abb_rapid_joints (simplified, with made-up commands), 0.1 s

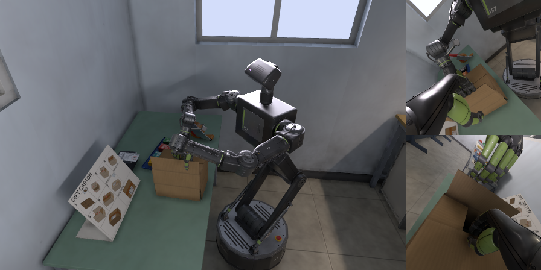R joints 57 57 -57 126 60 -70 31, 436 -159 204, 2 2 -100, 84 54 3, 9, tips 16 38 122, 21 63 125, 4 61 125, -12 63 122, -28 65 109. L joints 88 8 -69 56 114 -101 -78, 487 -13 299, 1 -1 -100, 69 73 0, 51, tips 15 -14 125, 21 -80 125, 4 -81 126, -13 -80 122, -27 -82 110. Torso joints 424. Base. Camera 981 902 1177, -44 -70 -57, -84 54 -1
T_ROB_R: MoveAbsJ [57.1,57.2,-56.7,126.1,59.9,-69.8,30.7], v10, fine, tool0;
T_ROB_R: g_MoveTo 8.6;
T_ROB_R: Set_thumb [15.7,38.0,122.1];
T_ROB_R: Set_index [20.8,62.5,125.0];
T_ROB_R: Set_middle [4.1,60.7,124.9];
T_ROB_R: Set_ring [-12.5,62.7,121.5];
T_ROB_R: Set_little [-27.6,65.1,109.3];
T_ROB_L: MoveAbsJ [88.0,7.9,-68.8,56.4,114.0,-100.7,-78.4], v10, fine, tool0;
T_ROB_L: g_MoveTo 51.0;
T_ROB_L: Set_thumb [14.6,-14.3,124.5];
T_ROB_L: Set_index [21.1,-80.0,125.4];
T_ROB_L: Set_middle [3.9,-80.6,125.5];
T_ROB_L: Set_ring [-12.8,-79.9,121.6];
T_ROB_L: Set_little [-27.1,-82.1,109.6];
Set_torso [424.0];
Set_base [0.0,0.0,0.0];

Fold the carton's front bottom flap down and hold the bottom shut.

T_ROB_R: MoveAbsJ [55.8,57.6,-57.6,125.9,59.0,-69.1,30.3], v80, fine, tool0;
T_ROB_R: g_MoveTo 39.4;
T_ROB_R: Set_thumb [10.2,6.5,125.7];
T_ROB_R: Set_index [20.7,61.8,125.8];
T_ROB_R: Set_middle [4.2,59.7,124.2];
T_ROB_R: Set_ring [-12.4,62.1,121.3];
T_ROB_R: Set_little [-27.5,65.1,109.3];
T_ROB_L: MoveAbsJ [90.1,6.8,-68.4,52.3,114.5,-103.1,-79.9], v200, fine, tool0;
T_ROB_L: g_MoveTo 50.0;
T_ROB_L: Set_thumb [14.8,-14.4,124.6];
T_ROB_L: Set_index [20.6,-78.6,125.4];
T_ROB_L: Set_middle [3.9,-78.4,124.7];
T_ROB_L: Set_ring [-12.8,-79.6,121.6];
T_ROB_L: Set_little [-27.1,-82.0,109.6];
Set_base [-0.1,-0.1,0.0];
